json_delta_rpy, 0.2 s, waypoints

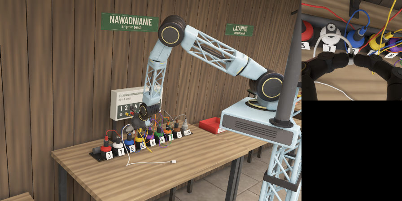R 774 51 191, 60 -32 -73, -22 -95 23, 7, tips 0 -17 157, 30 126 155, 0 13 159, -30 126 155. Camera -219 1373 868, 53 -80 -28, -82 -57 8

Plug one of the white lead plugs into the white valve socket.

{"arm": {"position": {"x": 54.8, "y": 12.8, "z": 2.0}, "rotation": {"roll": 3.3, "pitch": -11.2, "yaw": -6.8}, "grip": 0.00, "thumb": {"thumb_x": 0.0, "thumb_y": 16.6, "thumb_z": -10.5}, "index": {"index_x": 0.0, "index_y": 0.2, "index_z": 0.3}, "middle": {"middle_x": 0.0, "middle_y": -26.0, "middle_z": -16.8}, "ring": {"ring_x": 0.0, "ring_y": 0.1, "ring_z": -0.4}}}
